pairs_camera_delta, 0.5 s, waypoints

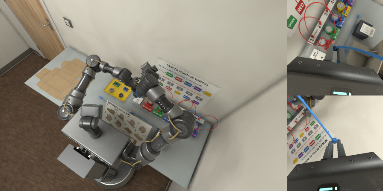R 39 -164 953, 4 -36 93, -60 -75 -27, 14. L 9 9 1264, 49 51 71, -28 86 -42, 14. Base. Camera 1404, 6 -48 -88

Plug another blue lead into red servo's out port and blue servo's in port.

R: position x=+46 y=+113 z=+114 rotation rx=-2.3 ry=-11.6 rz=+47.9 grip=-14 | L: position x=+55 y=+57 z=+132 rotation rx=-4.6 ry=+6.8 rz=+12.7 grip=-14 | base forward=+0 left=+0 turn_left=+0.0
